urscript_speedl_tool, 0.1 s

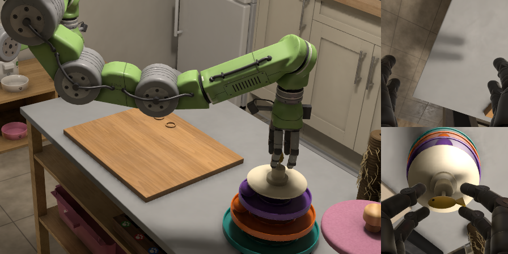R 251 763 1267, 1 100 0, 1 0 100, 45, tips 20 -31 145, 18 29 146, -18 28 146, -18 -30 146. L -357 872 1950, 0 100 0, 87 0 -50, 126, tips 18 74 147, 18 -74 147, -18 -74 147, -18 74 147. Base. Camera 982, 2 48 88, 100 -5 0

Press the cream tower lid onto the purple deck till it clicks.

speedl(in_tool([0.076, 0.003, -0.155, 0.00, 0.00, 0.00]), a=5) # right
rq_move(121) # right
set_thumb([-0.002, -0.060, 0.004]) # right
set_index([0.000, 0.057, 0.003]) # right
set_middle([0.000, 0.051, 0.004]) # right
set_ring([0.000, -0.059, 0.001]) # right
speedl(in_tool([0.000, 0.000, 0.000, 0.00, 0.00, 0.00]), a=5) # left
rq_move(0) # left
set_thumb([0.000, 0.000, 0.000]) # left
set_index([0.000, 0.000, 0.000]) # left
set_middle([0.000, 0.000, 0.000]) # left
set_ring([0.000, 0.000, 0.000]) # left
set_base([0.000, 0.000, 0.00])
